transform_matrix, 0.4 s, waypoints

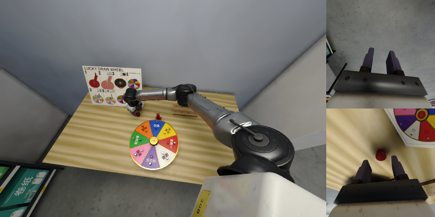R 598 -300 60, 0 1 -100, -2 -100 -1, 52. L 360 330 187, 0 0 -100, -86 -51 0, 34. Base. Head -56 57. Camera 199 -58 737, 31 -46 -83, -83 -56 0
right matrix: 1.000 -0.021 -0.001 0.598 -0.021 -1.000 0.005 -0.300 -0.001 -0.005 -1.000 0.060; gripper: 0.052
left matrix: 0.505 -0.863 0.002 0.360 -0.863 -0.505 0.004 0.330 -0.002 -0.004 -1.000 0.187; gripper: 0.034
base: 0.000 0.000 0.000
head: -0.977 0.988

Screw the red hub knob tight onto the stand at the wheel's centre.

right matrix: 1.000 -0.022 0.000 0.597 -0.022 -1.000 0.005 -0.302 -0.001 -0.005 -1.000 0.020
